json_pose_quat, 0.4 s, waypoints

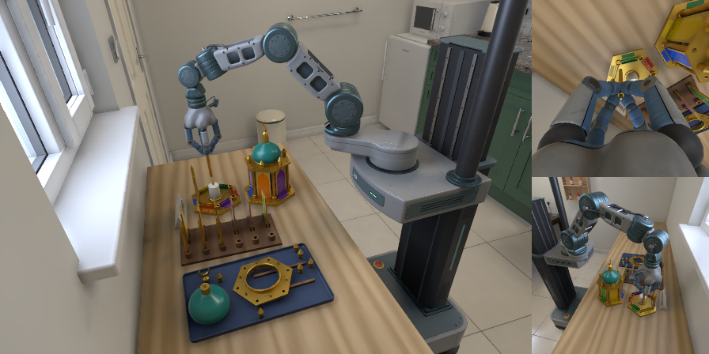R 604 -291 184, 0 0 -100, -3 100 0, 3, tips 0 -11 156, 12 0 156, 0 11 156, -10 0 157. Base. Camera 664 800 730, -20 -82 -54, -96 28 -7
{"arm": {"position": [0.604, -0.291, 0.184], "rotation": [0.002, 0.014, -1.000, -0.002], "gripper": 0.003, "thumb": [0.000, -0.011, 0.156], "index": [0.012, 0.000, 0.156], "middle": [0.000, 0.011, 0.156], "ring": [-0.010, 0.000, 0.157]}, "base": [0.000, 0.000, 0.000]}

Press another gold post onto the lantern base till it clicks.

{"arm": {"position": [0.605, -0.299, 0.156], "rotation": [0.000, 0.012, -1.000, 0.002], "gripper": 0.000, "thumb": [0.000, 0.007, 0.145], "index": [-0.015, 0.000, 0.138], "middle": [0.000, -0.014, 0.139], "ring": [0.018, 0.000, 0.138]}, "base": [0.000, 0.000, 0.001]}
